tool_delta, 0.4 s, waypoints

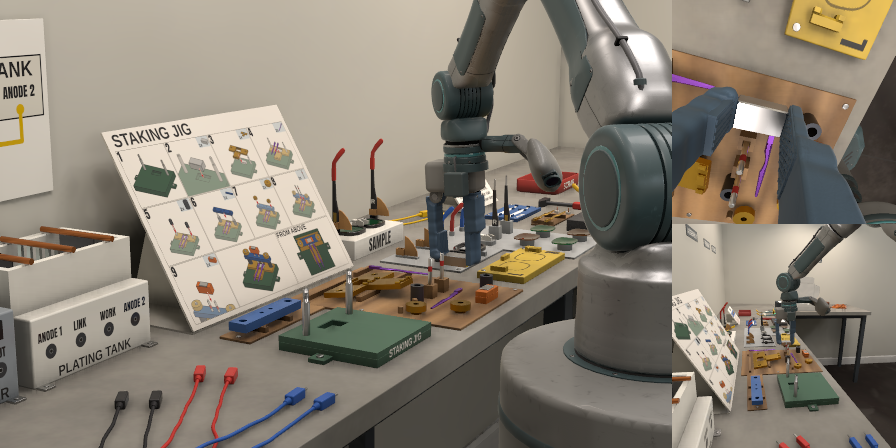R 202 406 1672, 6 100 -4, 85 -7 -52, 39. Base. Camera 454, 0 21 98, 100 1 0

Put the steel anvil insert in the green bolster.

R450496446500498526461 B500500500
